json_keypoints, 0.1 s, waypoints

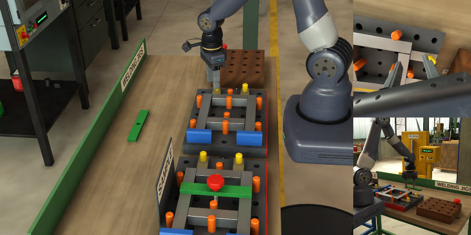R 412 -127 112, -1 -1 -100, 45 -89 0, 46. Base. Camera 262 1218 842, 18 -82 -54, -98 -17 -6
{"arm": {"points": [412.8, -126.6, 232.0, 396.8, -98.1, 111.9, 426.5, -156.7, 112.0]}, "base": [0.0, 0.0, 0.000]}

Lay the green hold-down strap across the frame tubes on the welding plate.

{"arm": {"points": [497.6, -83.0, 231.6, 472.8, -61.3, 111.6, 522.2, -104.8, 111.6]}, "base": [0.4, -0.3, 0.000]}
